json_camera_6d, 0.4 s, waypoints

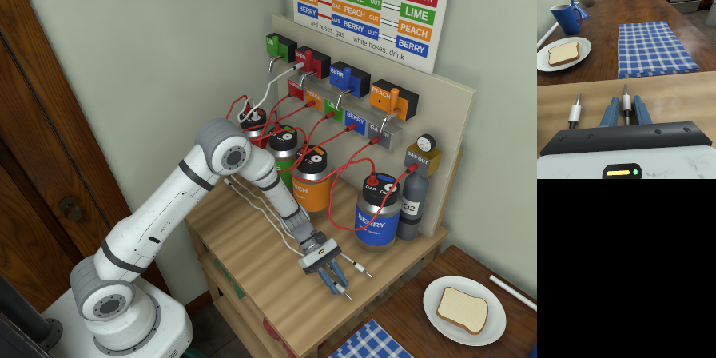R 194 294 1066, 54 83 -12, -80 46 -39, 26. Base. Camera 966, -9 -73 -67
{"arm": {"position": [0.194, 0.294, 1.066], "rotation": [0.272, -0.311, -0.911, -0.798, 0.456, -0.394], "gripper": 0.026}, "base": [0.000, 0.000, 0.000]}

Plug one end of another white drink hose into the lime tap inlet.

{"arm": {"position": [0.194, 0.294, 1.066], "rotation": [0.273, -0.310, -0.910, -0.797, 0.457, -0.395], "gripper": 0.000}, "base": [0.000, 0.000, 0.000]}
